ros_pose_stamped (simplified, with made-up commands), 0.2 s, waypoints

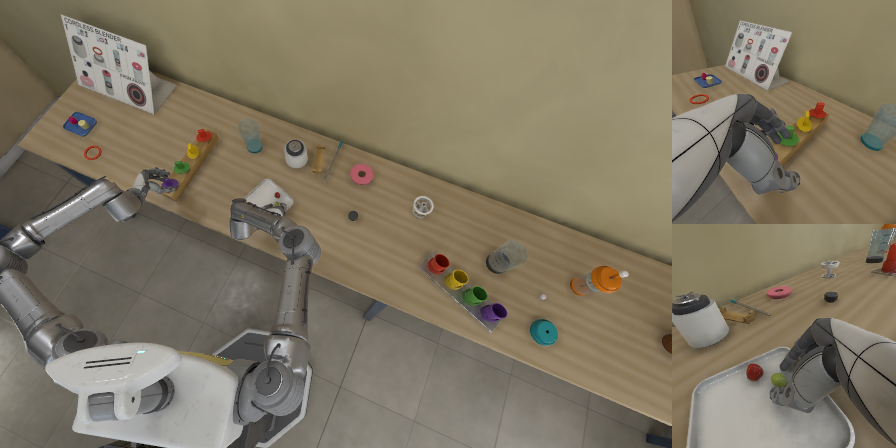R 732 -36 25, 64 14 -76, 22 -98 0, 15, tips 15 29 134, 16 73 136, 7 47 80, -11 43 71. L 699 343 181, 44 -47 -77, -74 -68 0, 51, tips 13 -17 134, 25 -84 136, 7 -85 136, -11 -85 131. Base. Camera 173 -336 1365, 36 3 -93, 14 -99 2
right_pose: {position: {x: 0.7322, y: -0.0356, z: 0.0246}, orientation: {x: -0.932, y: -0.102, z: -0.347, w: 0.037}}
right_gripper: {position: 0.0152}
right_thumb: {thumb_x: 0.0149, thumb_y: 0.0285, thumb_z: 0.1341}
right_index: {index_x: 0.0163, index_y: 0.0728, index_z: 0.1357}
right_middle: {middle_x: 0.0069, middle_y: 0.0471, middle_z: 0.0804}
right_ring: {ring_x: -0.0107, ring_y: 0.0433, ring_z: 0.0714}
left_pose: {position: {x: 0.6993, y: 0.3432, z: 0.1812}, orientation: {x: 0.860, y: -0.378, z: 0.313, w: 0.138}}
left_gripper: {position: 0.0508}
left_thumb: {thumb_x: 0.0131, thumb_y: -0.0174, thumb_z: 0.1343}
left_index: {index_x: 0.0251, index_y: -0.0841, index_z: 0.1359}
left_middle: {middle_x: 0.0065, middle_y: -0.0847, middle_z: 0.1356}
left_ring: {ring_x: -0.0112, ring_y: -0.0849, ring_z: 0.1314}
base: {forward: 0.0000, left: 0.0000, turn_left: 0.000}

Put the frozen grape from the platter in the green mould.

right_pose: {position: {x: 0.7353, y: -0.0343, z: 0.0207}, orientation: {x: -0.931, y: -0.102, z: -0.347, w: 0.039}}
right_gripper: {position: 0.0151}
right_thumb: {thumb_x: 0.0152, thumb_y: 0.0289, thumb_z: 0.1341}
right_index: {index_x: 0.0161, index_y: 0.0726, index_z: 0.1357}
right_middle: {middle_x: 0.0068, middle_y: 0.0470, middle_z: 0.0804}
right_ring: {ring_x: -0.0107, ring_y: 0.0431, ring_z: 0.0707}
left_pose: {position: {x: 0.6989, y: 0.3435, z: 0.1816}, orientation: {x: 0.860, y: -0.378, z: 0.313, w: 0.138}}
left_gripper: {position: 0.0512}
left_thumb: {thumb_x: 0.0131, thumb_y: -0.0170, thumb_z: 0.1343}
left_index: {index_x: 0.0251, index_y: -0.0839, index_z: 0.1359}
left_middle: {middle_x: 0.0065, middle_y: -0.0849, middle_z: 0.1356}
left_ring: {ring_x: -0.0112, ring_y: -0.0847, ring_z: 0.1314}
base: {forward: 0.0000, left: -0.0001, turn_left: 0.000}
